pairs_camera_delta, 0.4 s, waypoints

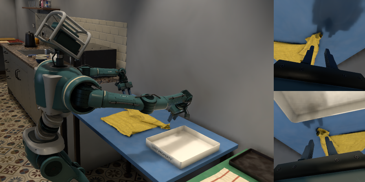R 222 178 1524, -29 70 65, -79 21 -58, 35. L -66 54 1874, 27 96 -4, 79 -20 58, 33. Base. Camera 1507, 5 -95 -31

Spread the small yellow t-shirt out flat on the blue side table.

R: position x=-9 y=-16 z=-10 rotation rx=-3.2 ry=+0.5 rz=-2.0 | L: position x=+1 y=-16 z=-8 rotation rx=+2.7 ry=-0.8 rz=+2.7 grip=+3
